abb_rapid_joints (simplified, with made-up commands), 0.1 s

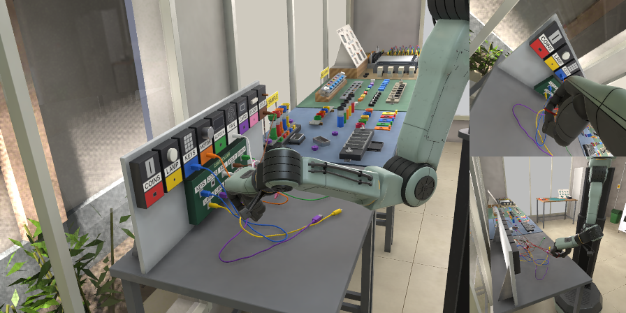R joints -7 12 103 -58 -106 49, 543 -130 1029, -19 -34 -92, 36 -90 26, 0, tips 20 50 129, 25 61 131, 8 54 76, -13 52 68. Torso joints 778. Base. Camera 825 768 1550, -26 -89 -36, -95 31 -8
MoveAbsJ [-6.9,12.4,102.8,-58.0,-106.1,48.8], v10, fine, tool0;
g_MoveTo 0.0;
Set_thumb [19.9,49.9,128.7];
Set_index [25.4,60.8,130.6];
Set_middle [8.2,54.3,75.9];
Set_ring [-13.5,51.9,67.8];
Set_torso [777.8];
Set_base [0.0,0.0,0.0];

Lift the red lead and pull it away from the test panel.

MoveAbsJ [-8.2,13.3,101.6,-58.3,-106.8,49.5], v80, fine, tool0;
Set_thumb [26.8,73.7,112.5];
Set_index [30.6,38.9,113.0];
Set_middle [8.2,54.4,76.3];
Set_ring [-13.5,51.5,67.8];
